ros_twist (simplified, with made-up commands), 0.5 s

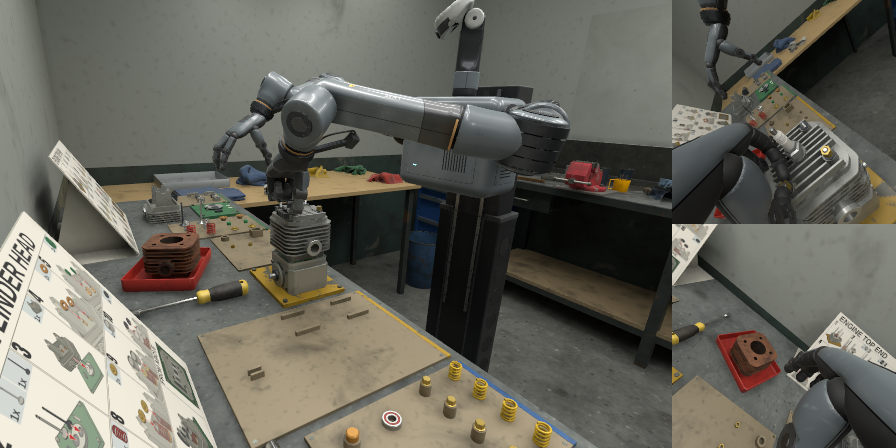R 526 -330 232, -2 0 -100, 99 -10 -2, 96, tips 17 -21 118, 30 113 120, 6 114 121, -19 114 117. L 581 -22 177, 0 -1 -100, 17 98 0, 0, tips 17 -36 107, 25 -56 109, 6 -45 63, -13 -42 57. Base. Camera 977 583 379, -62 -73 -29, -77 64 4

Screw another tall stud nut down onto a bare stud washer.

right_twist: {linear: {x: 0.000, y: 0.000, z: 0.000}, angular: {x: 0.00, y: 0.00, z: 0.00}}
right_gripper: {position: 0.096}
right_thumb: {thumb_x: 0.000, thumb_y: 0.000, thumb_z: 0.000}
right_index: {index_x: 0.000, index_y: 0.000, index_z: 0.000}
right_middle: {middle_x: 0.000, middle_y: 0.000, middle_z: 0.000}
right_ring: {ring_x: 0.000, ring_y: 0.000, ring_z: 0.000}
left_twist: {linear: {x: 0.001, y: 0.004, z: 0.000}, angular: {x: 0.02, y: -0.01, z: 0.79}}
left_gripper: {position: 0.001}
left_thumb: {thumb_x: -0.005, thumb_y: 0.021, thumb_z: 0.007}
left_index: {index_x: 0.002, index_y: -0.021, index_z: 0.010}
left_middle: {middle_x: 0.000, middle_y: 0.000, middle_z: 0.000}
left_ring: {ring_x: 0.000, ring_y: 0.000, ring_z: 0.000}
cmd_vel: {linear: {x: 0.000, y: 0.000}, angular: {z: 0.000}}
